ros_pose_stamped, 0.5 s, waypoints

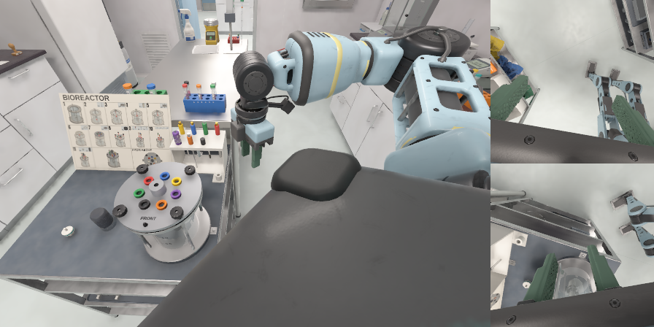R 370 -357 259, 0 0 -100, -95 32 0, 39. L 308 410 386, 0 0 -100, 0 -100 0, 110. Base. Head -49 45. Camera 132 -62 619, 46 -53 -71, -76 -65 0
right_pose: {position: {x: 0.3702, y: -0.3574, z: 0.2587}, orientation: {x: 0.584, y: -0.811, z: 0.000, w: 0.001}}
right_gripper: {position: 0.0394}
left_pose: {position: {x: 0.3078, y: 0.4101, z: 0.3862}, orientation: {x: 1.000, y: 0.001, z: 0.001, w: 0.001}}
left_gripper: {position: 0.1100}
base: {forward: 0.0000, left: 0.0000, turn_left: 0.000}
head: {pan: -0.857, tilt: 0.793}

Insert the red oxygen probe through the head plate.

right_pose: {position: {x: 0.3704, y: -0.3569, z: 0.2588}, orientation: {x: 0.585, y: -0.811, z: 0.000, w: 0.001}}
left_pose: {position: {x: 0.3082, y: 0.4105, z: 0.3861}, orientation: {x: 1.000, y: 0.001, z: 0.000, w: 0.001}}
base: {forward: -0.0119, left: -0.0237, turn_left: 0.030}
